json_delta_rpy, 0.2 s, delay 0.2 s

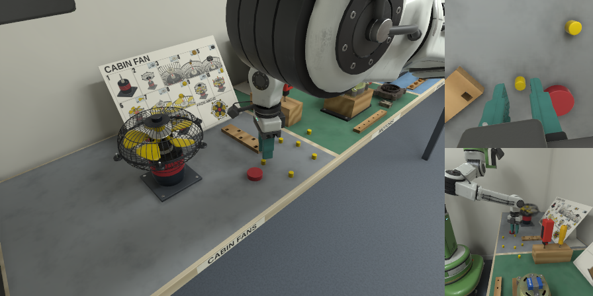R 614 -256 47, 0 0 -100, -87 49 0, 26. Base. Camera 175 215 531, 65 -48 -59, -63 -78 -7

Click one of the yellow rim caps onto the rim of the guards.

{"arm": {"position": {"x": -0.2, "y": -0.6, "z": -4.4}}}
